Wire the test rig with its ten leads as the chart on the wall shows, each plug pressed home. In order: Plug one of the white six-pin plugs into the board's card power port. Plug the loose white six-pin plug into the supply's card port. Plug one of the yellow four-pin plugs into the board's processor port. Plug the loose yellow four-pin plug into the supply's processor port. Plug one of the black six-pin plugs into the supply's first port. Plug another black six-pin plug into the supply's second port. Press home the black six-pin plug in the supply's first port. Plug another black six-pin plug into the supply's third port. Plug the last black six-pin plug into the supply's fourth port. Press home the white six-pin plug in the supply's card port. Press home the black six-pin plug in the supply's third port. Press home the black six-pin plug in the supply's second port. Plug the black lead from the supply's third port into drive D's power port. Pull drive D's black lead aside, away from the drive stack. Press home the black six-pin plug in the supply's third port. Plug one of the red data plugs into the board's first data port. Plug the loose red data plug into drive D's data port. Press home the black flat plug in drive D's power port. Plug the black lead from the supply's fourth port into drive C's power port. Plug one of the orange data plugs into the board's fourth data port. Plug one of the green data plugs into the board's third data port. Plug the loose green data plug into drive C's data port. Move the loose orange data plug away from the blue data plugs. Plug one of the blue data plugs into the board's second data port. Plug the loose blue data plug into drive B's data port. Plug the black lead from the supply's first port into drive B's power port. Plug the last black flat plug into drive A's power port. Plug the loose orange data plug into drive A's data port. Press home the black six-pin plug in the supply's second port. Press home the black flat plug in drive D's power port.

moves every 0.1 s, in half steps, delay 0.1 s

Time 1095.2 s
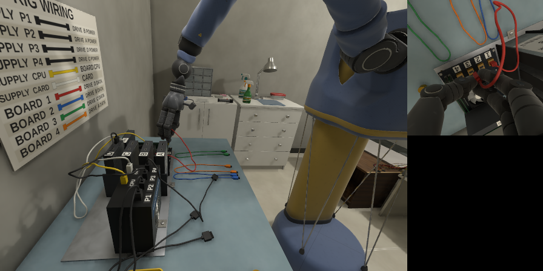C524 R466574422483596479471474408000t500493676i515514679m485506677e541411397

R493396493500466503500t500508496i500491497m500495498
R486394494500464503500t500509496i500490497m500495498
R480394494499464501500t500510495i500489496m500494497
R479394493499464501500e507496493
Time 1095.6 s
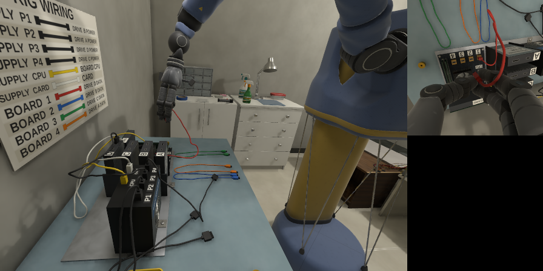C524 R464552420486596475496475403000t500493675i515514680m485505677e549401395

R480394494497464503500e504502490
R479392493499462504500t500508497i500487495e504490513
R479392493497462503500e501480533
R480392494497464503500
